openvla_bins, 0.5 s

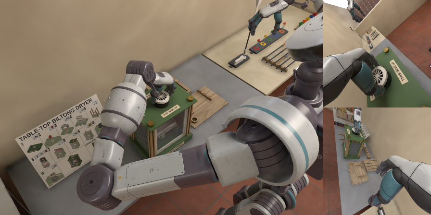R 520 -390 1411, 1 66 75, -100 -4 4, 88, tips 21 4 153, 34 112 155, 9 112 155. L -2 -54 1267, -10 57 82, -75 49 -43, 69, tips 22 -12 153, 34 -101 155, 9 -102 154. Base. Camera 1241, 0 -66 -75

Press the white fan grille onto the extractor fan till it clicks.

128 128 128 128 128 128 188 128 128 128 128 128 128 128 128 128 128 133 134 128 128 128 116 128 128 128 128 128 128 128 128 128 128 128 128
